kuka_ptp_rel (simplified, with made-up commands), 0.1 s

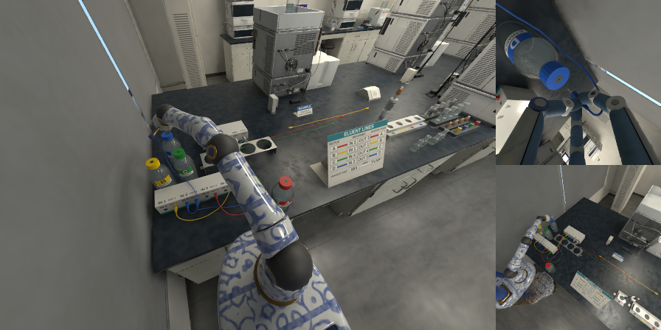R joints -9 63 34 40 -46 32 22, 842 284 289, 74 27 -62, 60 17 78, 0, tips 0 -3 137, 10 2 143, -11 2 143. Torso joints 576. Base. Camera 14 123 797, 62 -23 -75, -35 -94 0

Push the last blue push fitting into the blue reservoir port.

PTP_REL {A1 0.03, A2 0.10, A3 -0.18, A4 0.21, A5 -0.03, A6 -0.34, A7 0.15}
GRIP(18.4)
